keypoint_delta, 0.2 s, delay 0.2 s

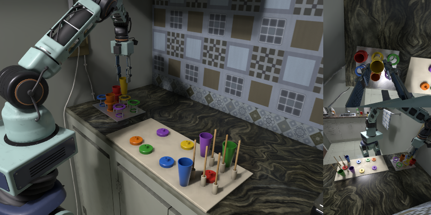R -185 396 1223, 0 100 0, 89 0 -45, 43. Base. Camera 560, 1 42 91, 100 -2 0

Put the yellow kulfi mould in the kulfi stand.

R501508498504500499496500503 B500500500
